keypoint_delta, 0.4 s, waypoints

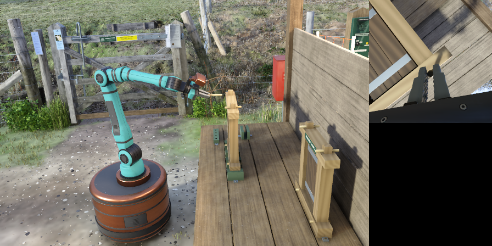R 95 600 1895, 90 42 12, 9 -44 89, 11. Base. Camera 1011, -3 38 93, 100 8 0

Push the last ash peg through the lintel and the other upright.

R543499492503492513500503494 B500500500
